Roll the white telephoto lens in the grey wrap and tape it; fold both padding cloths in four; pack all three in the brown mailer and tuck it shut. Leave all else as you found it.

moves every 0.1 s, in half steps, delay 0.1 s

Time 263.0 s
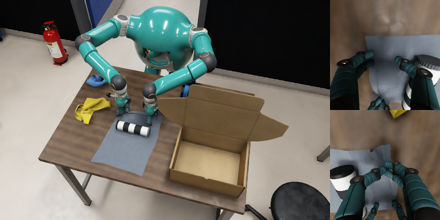C554 R444789462501600502525497597000t500496642i512505646m488505646e396722516 L482792451501600501476501403046t500531645i512468647m488468647e548717480

Rt500516491i500486493m500486493 Lt500506501
Rt500508496i500492497m500492497
Rt500501500i500498500m500498500 Lt500504501i500502499m500502499
Rt500495502i500503501m500503501
Rt500495502i500503501m500503501 Lt500500501
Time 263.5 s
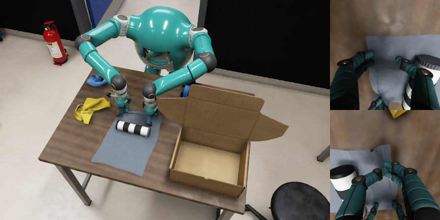C554 R444789462501600502525497597000t500498642i512504646m488503646e396722516 L481792451500600501476501403046t500533646i512469647m488469647e548717480

Lt500491498i500507499m500507499
Lt500483495i500513497m500512497
Lt500481494i500514497m500514497
Rt500505498i500495498m500495498 L502506501t500489497i500509498m500509498
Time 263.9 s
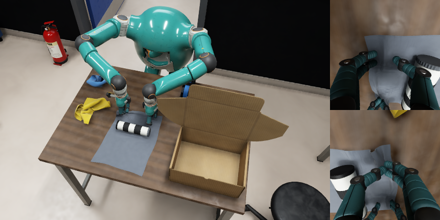C554 R444789461501600502525497597000t500495643i512506646m488506646e396722516 L481792450501600501476501403028t500522643i512478645m488477645e547717480

Rt500515492i500487494m500488494 L500504500t500497501i500503501m500504501
Rt500521487i500482490m500482490 L500506500t500502503m500500502
Rt500516490i500486493m500486493 Lt500504503i500499502
Rt500508495i500492496m500492496 L501508498m500498502
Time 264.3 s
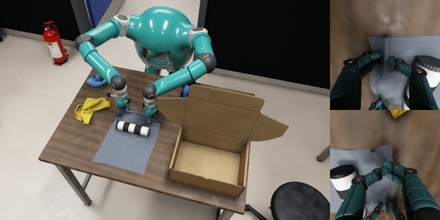C554 R444789462501600502525497597000t500500641i512502645m488502645e396721516 L482792450501600502476502403015t500516642i512484644m488484644e547718480

Rt500501499i500498499m500498499 L501510498t500503502
Rt500495502i500503501m500503501 Lt500503502
Rt500495502m500503502 Lt500505502i500496501m500496501
Ri500502501 L500510500t500509502i500493501m500493501
Rt500498501 Lt500511502i500491501m500491501
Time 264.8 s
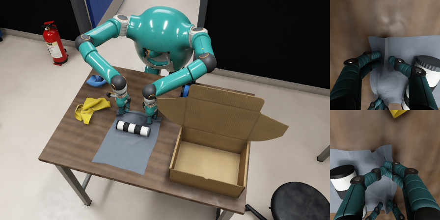C554 R444789462501600502525497597000t500496642i512505646m488505646e396721516 L482792450501600502476502403016t500516643i512483645m488483645e547718480

Rt500500501i500500501m500499499 L500508500t500512503i500491502m500491502
Rt500510495i500492496m500491495 Lt500512503i500492502m500492502
Rt500519489i500484492m500484491 Lt500511503i500494502m500494502
Rt500521488i500483491m500483491 Lt500511502i500495501m500495501
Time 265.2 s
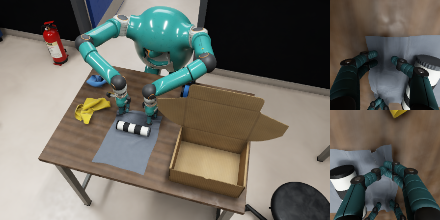C554 R444789462501600502525497597000t500497642i512504645m488504645e396722516 L481792450501600502476502403031t500523644i512475646m488475646e547718480

Rt500512493i500490495m500489495 Lt500505502i500499501m500499501
Rt500505497i500495498m500495498 Lt500501501i500501500m500501500
Rt500498500i500501500m500500501 L502510496t500494499i500506499m500505499
Rt500495502i500503501m500503501 Lt500489497i500510498m500509498
